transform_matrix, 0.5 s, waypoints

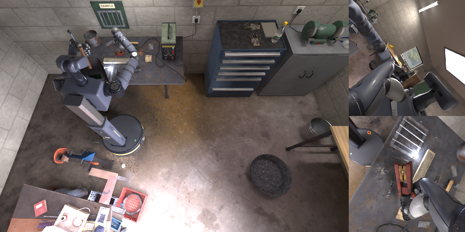R 595 -140 1038, -2 -64 -76, 3 76 -64, 23, tips 15 27 124, 21 66 126, 4 65 126, -12 59 121, -27 61 109. L 293 57 1324, -93 -29 24, -30 95 0, 21, tips 15 -28 124, 21 -65 125, 4 -65 125, -13 -64 122, -27 -61 109. Base. Camera -596 -772 2280, 41 6 -91, 12 -99 -1
right matrix: -0.999 0.029 -0.024 0.595 0.037 0.764 -0.644 -0.140 -0.001 -0.645 -0.765 1.038; gripper: 0.023; thumb: 0.015 0.027 0.124; index: 0.021 0.066 0.126; middle: 0.004 0.065 0.126; ring: -0.012 0.059 0.121; little: -0.027 0.061 0.109
left matrix: 0.233 -0.299 -0.925 0.293 0.071 0.954 -0.291 0.057 0.970 0.002 0.243 1.324; gripper: 0.021; thumb: 0.015 -0.028 0.124; index: 0.021 -0.065 0.125; middle: 0.004 -0.065 0.125; ring: -0.013 -0.064 0.122; little: -0.027 -0.061 0.109
base: 0.000 0.000 0.000

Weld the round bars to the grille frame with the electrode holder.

right matrix: -1.000 0.025 -0.016 0.595 0.029 0.765 -0.643 -0.137 -0.004 -0.643 -0.766 1.037; gripper: 0.008; thumb: 0.013 0.051 0.116; index: 0.021 0.050 0.121; middle: 0.004 0.058 0.123; ring: -0.012 0.056 0.120; little: -0.026 0.060 0.109
left matrix: 0.237 -0.299 -0.924 0.292 0.071 0.954 -0.291 0.058 0.969 0.003 0.248 1.325; gripper: 0.006; thumb: 0.020 -0.065 0.107; index: 0.020 -0.044 0.117; middle: 0.004 -0.054 0.121; ring: -0.013 -0.059 0.121; little: -0.027 -0.062 0.109
